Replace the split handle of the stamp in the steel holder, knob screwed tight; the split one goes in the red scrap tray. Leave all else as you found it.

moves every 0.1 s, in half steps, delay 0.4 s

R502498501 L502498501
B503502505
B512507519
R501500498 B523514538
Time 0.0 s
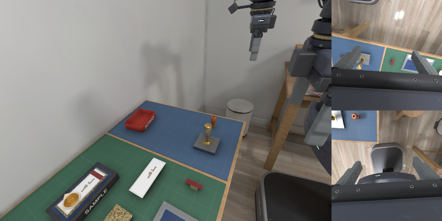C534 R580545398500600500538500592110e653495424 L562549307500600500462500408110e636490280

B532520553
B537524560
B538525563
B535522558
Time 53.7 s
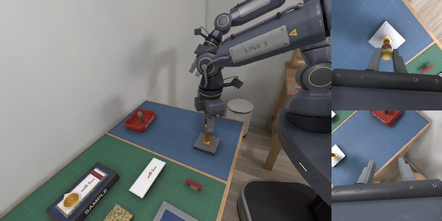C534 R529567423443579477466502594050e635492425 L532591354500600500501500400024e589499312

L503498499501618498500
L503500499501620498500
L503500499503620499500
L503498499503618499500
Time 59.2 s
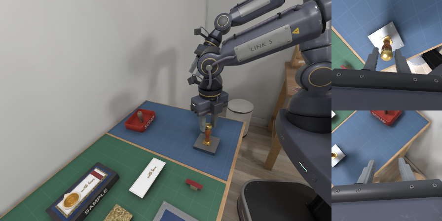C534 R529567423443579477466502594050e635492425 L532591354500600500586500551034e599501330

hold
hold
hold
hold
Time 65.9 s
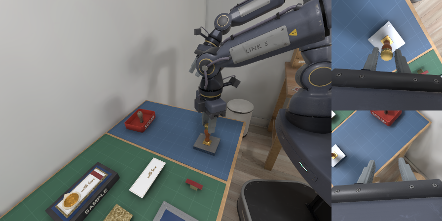C534 R529567423443579477466502594050e635492425 L532592354500600501536500407034e590499315

L501498498499380502500
L503500499500380500500
L504500497500382500500
L502498496500380500500
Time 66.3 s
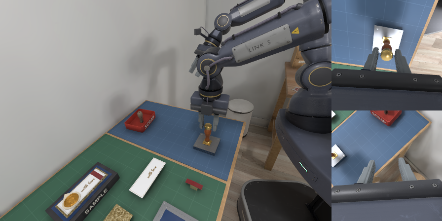C534 R529567423443579477466502594050e635492425 L532592354500600501594500467034e595499322

L501498498500388500479
L501498498500430500500
hold
L504500497500496500500
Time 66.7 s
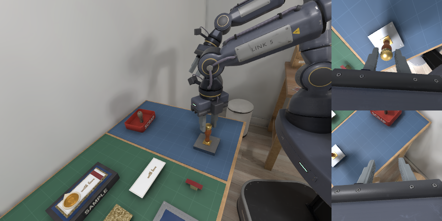C534 R529567423443579477466502594050e635492425 L532592354500600500586500551034e600502331

hold
hold
L501500498500548500500
L501500498500596500500
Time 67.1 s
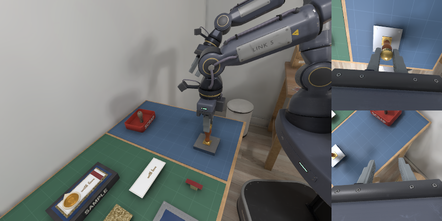C534 R529567423443579477466502594050e635492425 L532592355500600500548500588025e602504336

L502500496500616500500
L502500496500618500500
L502500496500618500500
L501500498500618500500
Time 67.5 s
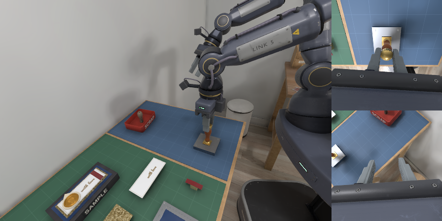C534 R529567423443579477466502594050e635492425 L532592355500600499566501575024e602503334

L501500498500618500500
L501500498503620499500
L503500499503618499500
L503500499502618501500
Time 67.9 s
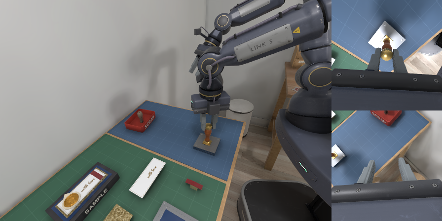C534 R529567423443579477466502594050e635492425 L532592354499600500600501498024e597500326

L503500499500618500500
L501500498500616500500e481502475
L501500498501618498500
L503500499500620500500
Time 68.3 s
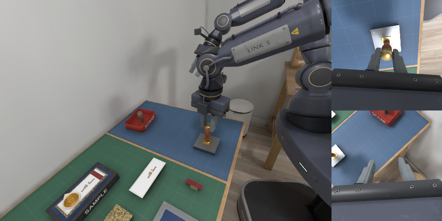C534 R529567423443579477466502594050e635492425 L532592354500600500563500422024e593499318

L503500499500620500500
L503500499503618499500
L503500499501618498500
L503500499501618498500
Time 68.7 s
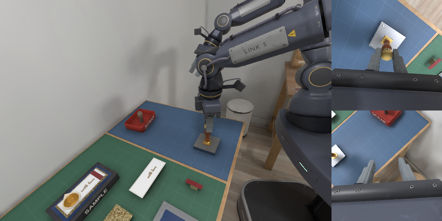C534 R529567423443579477466502594050e635492425 L532592354500600500482500402024e588500312

L503500499501618498500
L503500499501618498500
L503500499500618500500
L503500499501620498500
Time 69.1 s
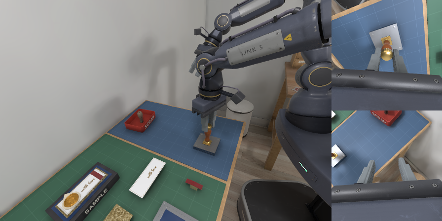C534 R529567423443579477466502594050e635492425 L532592354500600499413500450024e584501306

L503500499501618498500
L503500499501616498500
L503500499500616500500
L503500499500614500500
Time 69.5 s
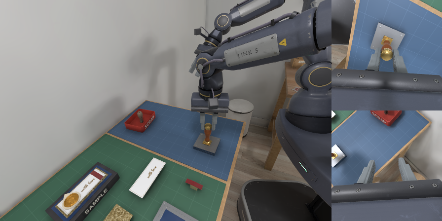C534 R529567423443579477466502594050e635492425 L532592354500600499406500534024e580503300

L503500499501596498500
L503500499501572498500
L504500497500560500500
L504500497502556501500
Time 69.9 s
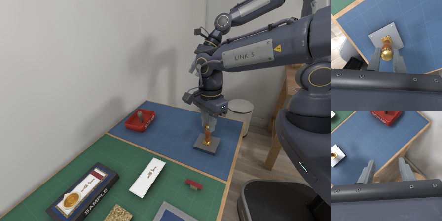C534 R529567423443579477466502594050e635492425 L532592354500600499464501593024e576506296

L503500499500536500500
L501500498500516500500
hold
hold
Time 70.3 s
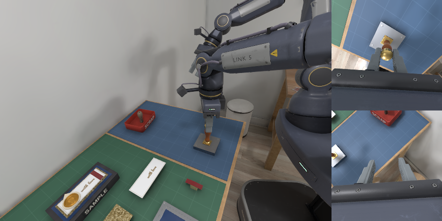C534 R529567423443579477466502594050e635492425 L532592354500600499516501599024e573509293

hold
L501500498500500500512
hold
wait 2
L503498499
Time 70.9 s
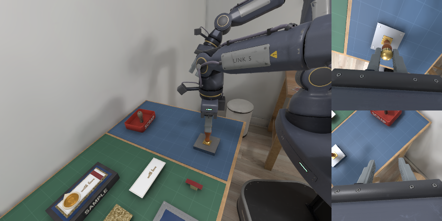C534 R529567423443579477466502594050e635492425 L532592354500600499527501596024e572509292

hold
L503488499500500500506
L501470498
L503444499502500501515
L506420496
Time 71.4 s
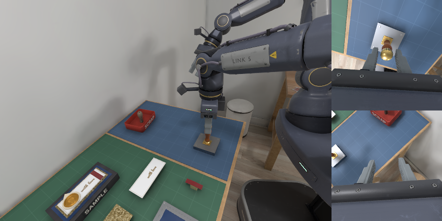C534 R529567423443579477466502594050e635492425 L532592354500600499527501596036e572509292

L517408488500500500510
L532412479
L539426474500500500504
L536446475
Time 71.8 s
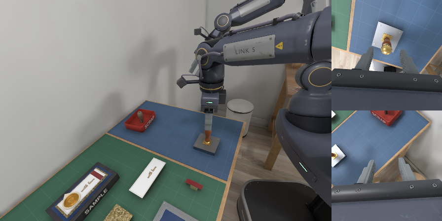C534 R529567423443579477466502594050e635492425 L532584354500600500527500596057e574508291

L526470483
L512488493
hold
hold
